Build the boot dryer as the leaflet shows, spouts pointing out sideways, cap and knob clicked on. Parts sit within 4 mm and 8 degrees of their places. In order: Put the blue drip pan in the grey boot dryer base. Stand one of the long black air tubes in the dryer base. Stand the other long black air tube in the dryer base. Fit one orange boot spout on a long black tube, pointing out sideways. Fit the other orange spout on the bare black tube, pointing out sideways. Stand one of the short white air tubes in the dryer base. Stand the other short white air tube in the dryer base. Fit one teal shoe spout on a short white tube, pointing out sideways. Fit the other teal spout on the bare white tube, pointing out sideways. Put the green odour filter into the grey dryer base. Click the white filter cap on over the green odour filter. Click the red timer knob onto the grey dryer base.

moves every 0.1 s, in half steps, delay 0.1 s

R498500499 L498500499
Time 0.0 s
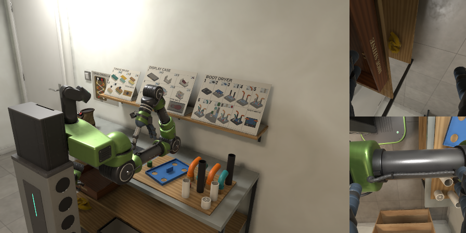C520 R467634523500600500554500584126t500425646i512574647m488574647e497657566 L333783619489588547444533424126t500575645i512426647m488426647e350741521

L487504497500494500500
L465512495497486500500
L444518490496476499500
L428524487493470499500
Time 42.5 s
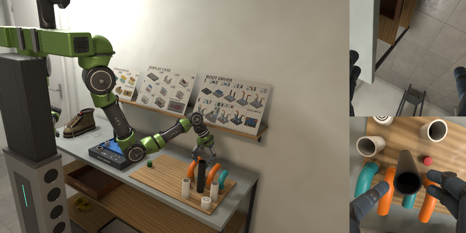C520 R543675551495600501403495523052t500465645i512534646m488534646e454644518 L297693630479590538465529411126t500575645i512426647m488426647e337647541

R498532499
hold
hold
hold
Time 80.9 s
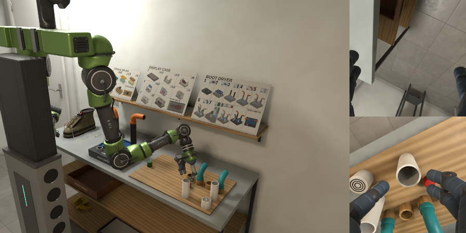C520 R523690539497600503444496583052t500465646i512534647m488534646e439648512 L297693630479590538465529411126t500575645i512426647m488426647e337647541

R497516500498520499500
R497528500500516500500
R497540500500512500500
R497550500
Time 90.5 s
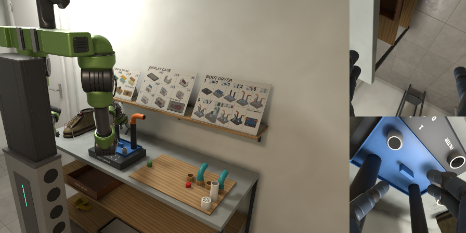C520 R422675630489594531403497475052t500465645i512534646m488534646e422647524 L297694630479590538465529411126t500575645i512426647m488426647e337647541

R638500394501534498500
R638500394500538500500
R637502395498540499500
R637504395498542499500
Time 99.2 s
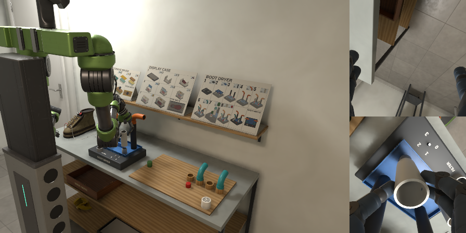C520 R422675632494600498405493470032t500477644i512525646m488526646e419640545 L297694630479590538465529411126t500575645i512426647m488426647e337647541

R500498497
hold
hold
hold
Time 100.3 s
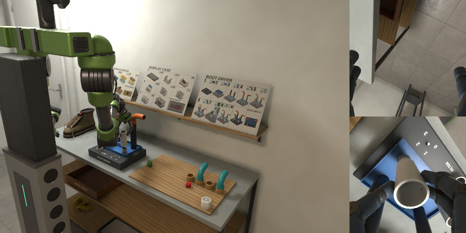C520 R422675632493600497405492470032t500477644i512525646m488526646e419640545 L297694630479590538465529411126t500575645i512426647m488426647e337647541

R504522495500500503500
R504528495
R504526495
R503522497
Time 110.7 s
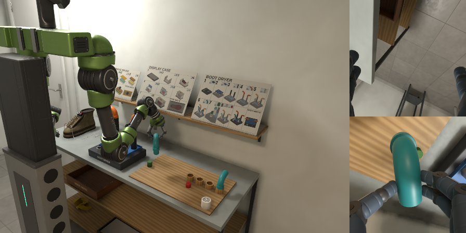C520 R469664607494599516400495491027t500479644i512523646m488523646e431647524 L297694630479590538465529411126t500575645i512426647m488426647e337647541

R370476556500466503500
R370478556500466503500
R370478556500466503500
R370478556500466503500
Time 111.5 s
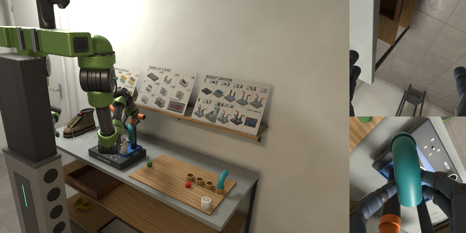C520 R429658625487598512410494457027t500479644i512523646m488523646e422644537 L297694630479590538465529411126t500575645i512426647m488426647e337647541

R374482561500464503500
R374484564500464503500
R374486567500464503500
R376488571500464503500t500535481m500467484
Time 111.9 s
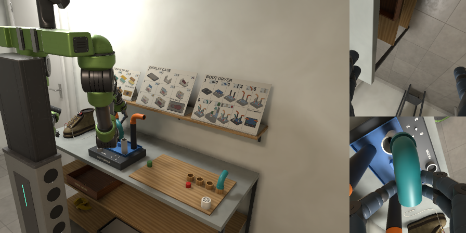C520 R405655638484598508422492437027t500479644i512523646m488523646e416639547 L297694630479590538465529411126t500575645i512426647m488426647e337647541

R379490574500464503500
R385494579500466503500
R394500584502466501500
R422510584503472503500
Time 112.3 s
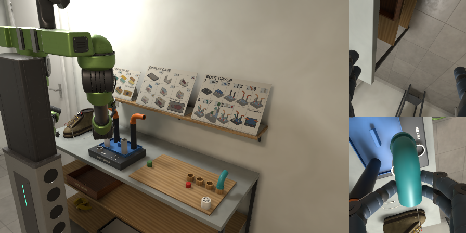C520 R385654651482598504437491423027t500479644i512523646m488523646e408631558 L297694630479590538465529411126t500575645i512426647m488426647e337647541

R453518578503478503500
R479516553
R495508527502494501500
hold
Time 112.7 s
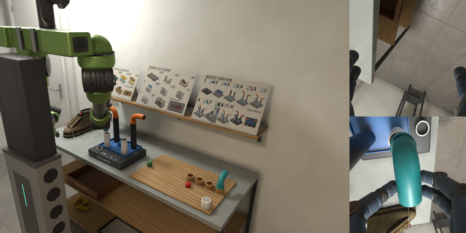C520 R379657661481598502444491417027t500479644i512523646m488523646e405624566 L297694630479590538465529411126t500575645i512426647m488426647e337647541

hold
hold
hold
hold
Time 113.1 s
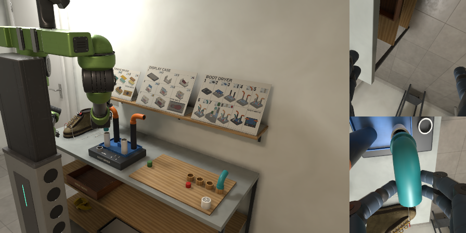C520 R379657661480598503445491417027t500479644i512523646m488523646e405624566 L297694630479590538465529411126t500575645i512426647m488426647e337647541

hold
R504498495
R504498495
Rt500534482i500466483m500466483
hold
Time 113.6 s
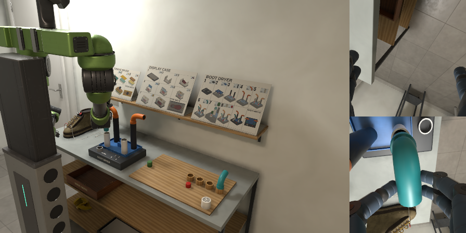C520 R380657661480598503445491417027t500479644i512522646m488523646e405625565 L297694630479590538465529411126t500575645i512426647m488426647e337647541

hold
R501508498499500502500
R504518498499500504500
R504524498
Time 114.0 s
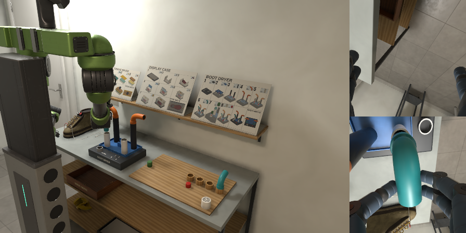C520 R380659661479598502445490417027t500479644i512522646m488523646e405625565 L297694630479590538465529411126t500575645i512426647m488426647e337647541

R504524498
R501522498
R501520498
R501522496
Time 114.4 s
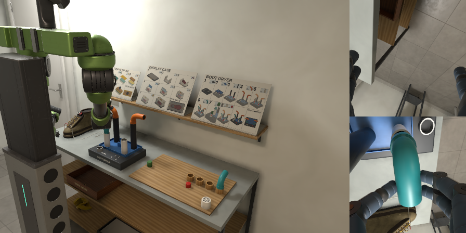C520 R380662662479598502445490417027t500479644i512522646m488523646e406625565 L297694630479590538465529411126t500575645i512426647m488426647e337647541

R501526496
R501530496
R500530497
R500522497
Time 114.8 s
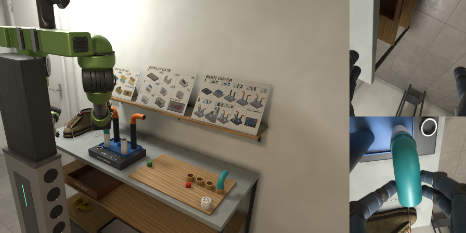C520 R380668661479598502445490417027t500479644i512522646m488523646e406626564 L297694630479590538465529411126t500575645i512426647m488426647e337647541

hold
hold
hold
Rt500518493i500482493m500482493
R503498497t500501500i500499500m500499500
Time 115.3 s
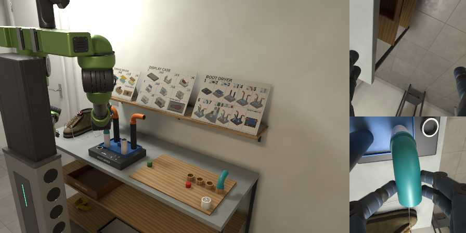C520 R380668662479598502445490417029t500478644i512523647m488524647e406626564 L297694630479590538465529411126t500575645i512426647m488426647e337647541

Rt500499500i500501500m500501500
R501494496t500498500i500503500m500503500
R499472494503500500500t500497500i500503500m500503500
R502448491507502504500t500495500i500505500m500504500
R513426475520508514500t500494501
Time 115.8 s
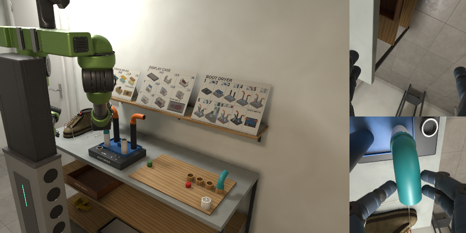C520 R380665661478598503445491417035t500475644i512527647m488527647e406627563 L297694630479590538465529411126t500575645i512426647m488426647e337647541

R533420452531518526500
R568430424535534539500
R601444407532548552500
R629464399523558560500t500499500
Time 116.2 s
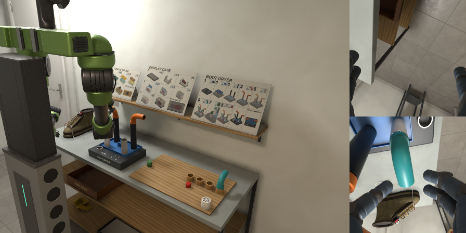C520 R388654652463590525434493426042t500470645i512530647m488529647e414638549 L297694630479590538465529411126t500575645i512426647m488426647e337647541

R640480401514564564500
R645494404506568562500
R643504406501570561500
R644510409497572560500
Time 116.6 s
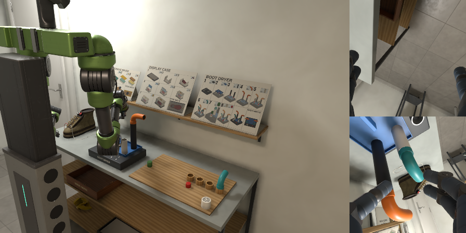C520 R411651637448571547417470453043t500470645i512530647m488529647e424647527 L297694630479590538465529411126t500575645i512426647m488426647e337647541

R641514409497574560500
R638516412495576559500
R636520415494576557500
R633522418495576556500
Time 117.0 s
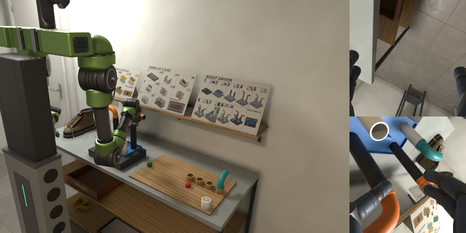C520 R437654622452553570422437495043t500470645i512530647m488529647e426650510 L297693630479590538465530411126t500575645i512426647m488426647e337647541

R631524421495576556500
R628526422497576557500
R626526423498576556500
R625528422499576554500
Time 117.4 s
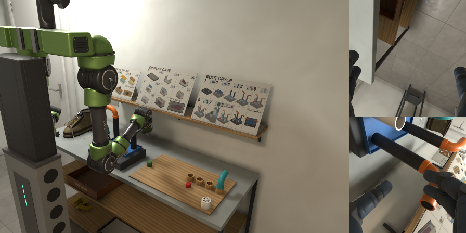C520 R459658610471542586451416524043t500470645i512530647m488529647e422650500 L297694630479590538465529411126t500575645i512426647m488426647e337647541

R624528423501578555500
R625530425504578555500
R625530425504578555500
R628532424505576556500
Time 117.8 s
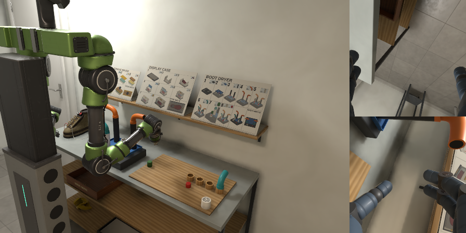C520 R478662600496536593488407535043t500470645i512530647m488529647e417649498 L297693630479590538465529411126t500575645i512426647m488426647e337647541

R629534423508576556500
R632534423509576557500
R633536421509574557500
R635538420512572557500
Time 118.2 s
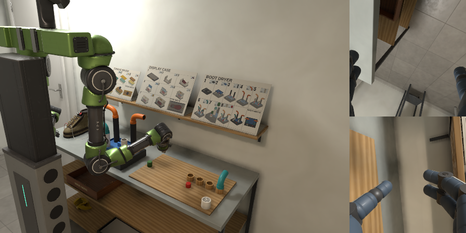C520 R504668586527535590538410524043t500470645i512530647m488529647e419649501 L297693630479590538465529411126t500575645i512426647m488426647e337647541

R637538419512572557500
R636540418514570558500
R637538419515566560500
R636540418514564561500
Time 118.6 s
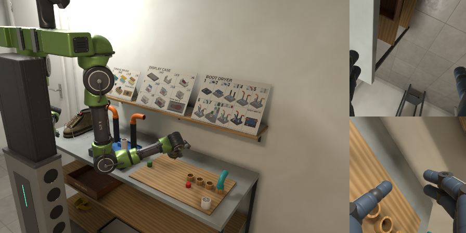C520 R527675572547541578570428495043t500470645i512530647m488529647e428650505 L297693630479590538465529411126t500575645i512426647m488426647e337647541

R636540415516560562500
R634542414516558565500
R633544413516556568500
R628544409515554572500
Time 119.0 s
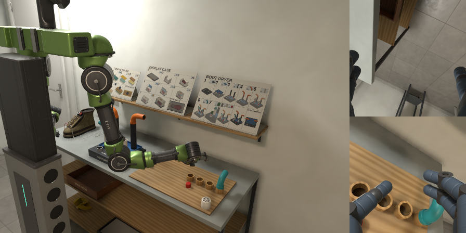C520 R547682560553552567584456468043t500470645i512530647m488529647e446647507 L297693630479590538465529411126t500575645i512426647m488426647e337647541

R617544410515550572500
R589540415512542564500
R557534425507532550500
R527522449504520532500
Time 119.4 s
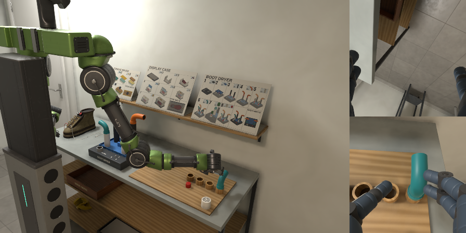C520 R564690546546567558583491445043t500470645i512530647m488529647e467640504 L298693630479590538465529411126t500575645i512426647m488426647e337647541

R509510474
hold
hold
hold
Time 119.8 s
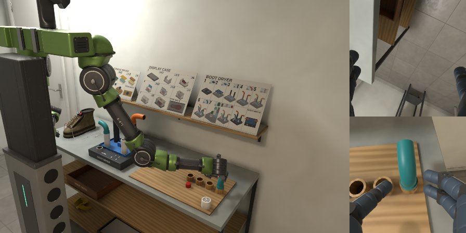C520 R565691543544569557581497441043t500470645i512530647m488529647e470638503 L297693630479590538465530411126t500575645i512426647m488426647e337647541

hold
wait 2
R494496501
hold
hold
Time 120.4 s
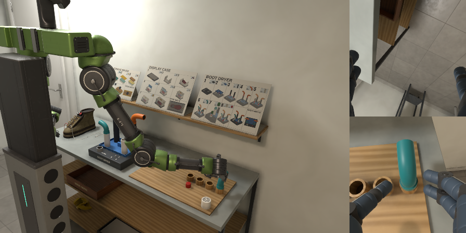C520 R565691543544569557581497441043t500470645i512530647m488529647e469638503 L298693630479590538465529411126t500575645i512426647m488426647e337647541

R496498499
hold
hold
R507510511501502498500
R515524523
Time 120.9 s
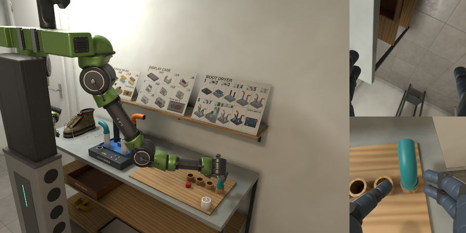C520 R565692543544569557581497441043t500470645i512530647m488529647e469638503 L298693630479590538465529411126t500575645i512426647m488426647e337647541

R523534532
R524538533
R524538533500500497500
R521536531
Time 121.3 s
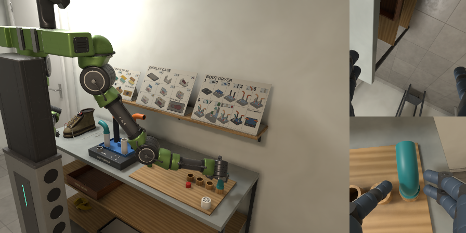C520 R570699549545569557580497441043t500470645i512530647m488529647e475635505 L298693630479590538465529411126t500575645i512426647m488426647e337647541

R515524520
R507510511
hold
hold
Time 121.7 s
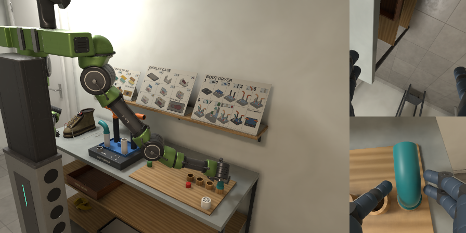C520 R571701551545568557580496441043t500470645i512530647m488529647e479632506 L298693630479590538465529411126t500575645i512426647m488426647e337647541

hold
Rt500505500i500495500m500495500
hold
Ri500495500m500495500
Rt500504500i500495500m500495500
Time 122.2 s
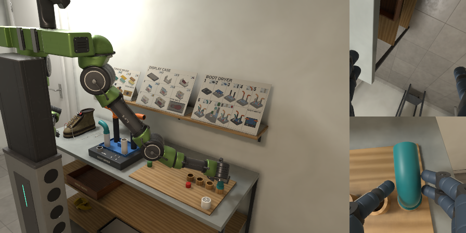C520 R571701551545569557580496441034t500474645i512525647m488525647e479632506 L298693630479590538465529411126t500575645i512426647m488426647e337647541

Rt500504500i500495500m500495500
Rt500504500i500495500m500495500
Rt500501500i500499500m500499500
Rt500515494i500488496m500488496
Rt500530485i500477490m500476490
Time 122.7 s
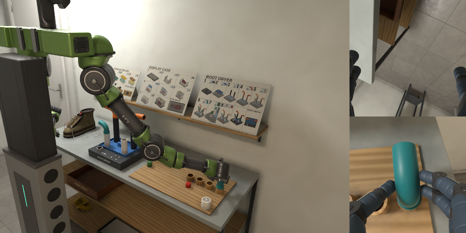C520 R571701551545569557580496441030t500476646i512523647m488523647e479632506 L298693630479590538465529411126t500575645i512426647m488426647e337647541

Rt500539477i500468485m500468485
R497486500t500536479m500468485
R497464500t500535480
R496446499500500497500i500468485m500467485
